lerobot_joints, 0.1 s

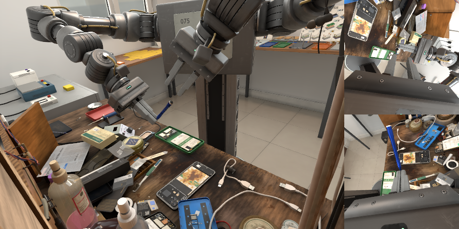R joints 105 38 -113 120 -26 6 -82, 479 -56 151, 7 72 -70, 97 -20 -11, 1. L joints 112 31 -99 109 -44 26 -1, 489 29 257, -5 -64 -77, -7 -76 64, 28. Torso joints 624. Base. Camera 912 215 425, -80 -39 -47, -38 92 -11
{"right_j1.pos": 104.7, "right_j2.pos": 38.1, "right_j3.pos": -112.8, "right_j4.pos": 119.6, "right_j5.pos": -26.5, "right_j6.pos": 5.9, "right_j7.pos": -81.9, "right_grip.pos": 0, "left_j1.pos": 112.2, "left_j2.pos": 30.9, "left_j3.pos": -98.5, "left_j4.pos": 109.2, "left_j5.pos": -44.0, "left_j6.pos": 25.5, "left_j7.pos": -0.7, "left_grip.pos": 26, "t1.pos": 624.1, "forward.pos": 0.0, "left.pos": 0.0, "turn_left.pos": 0.0}

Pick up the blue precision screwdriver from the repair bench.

{"right_j1.pos": 103.7, "right_j2.pos": 40.6, "right_j3.pos": -112.5, "right_j4.pos": 119.8, "right_j5.pos": -23.9, "right_j6.pos": 7.4, "right_j7.pos": -91.9, "right_grip.pos": 0, "left_j1.pos": 112.2, "left_j2.pos": 31.0, "left_j3.pos": -98.5, "left_j4.pos": 109.2, "left_j5.pos": -44.0, "left_j6.pos": 25.6, "left_j7.pos": -0.8, "left_grip.pos": 26, "t1.pos": 624.1, "forward.pos": 0.0, "left.pos": 0.0, "turn_left.pos": 0.0}
